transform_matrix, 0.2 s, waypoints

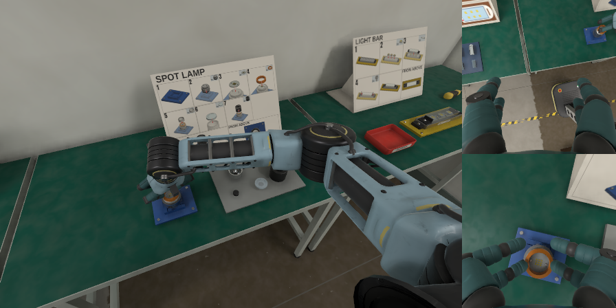R 539 -7 62, 40 9 -91, 21 -98 0, 30, tips 19 -24 110, 19 22 109, -19 24 110, -19 -24 110. L 302 393 321, 40 -12 -91, -23 -97 3, 112, tips 19 66 131, 19 -66 131, -19 -66 131, -19 66 131. Base. Head -23 46. Camera 127 -30 581, 64 -27 -72, -39 -92 0
right matrix: 0.890 0.212 0.404 0.539 0.191 -0.977 0.091 -0.007 0.415 -0.004 -0.910 0.062; gripper: 0.030; thumb: 0.019 -0.024 0.110; index: 0.019 0.022 0.109; middle: -0.019 0.024 0.110; ring: -0.019 -0.024 0.110
left matrix: 0.889 -0.227 0.399 0.302 -0.194 -0.973 -0.122 0.393 0.416 0.031 -0.909 0.321; gripper: 0.112; thumb: 0.019 0.066 0.131; index: 0.019 -0.066 0.131; middle: -0.019 -0.066 0.131; ring: -0.019 0.066 0.131
base: 0.000 0.000 0.000
head: -0.400 0.802

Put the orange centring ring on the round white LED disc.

right matrix: 0.890 0.211 0.404 0.539 0.191 -0.977 0.091 -0.008 0.415 -0.004 -0.910 0.074; gripper: 0.037; thumb: 0.019 -0.027 0.111; index: 0.019 0.026 0.111; middle: -0.019 0.027 0.111; ring: -0.019 -0.027 0.111
left matrix: 0.889 -0.227 0.399 0.302 -0.194 -0.973 -0.121 0.393 0.416 0.030 -0.909 0.321
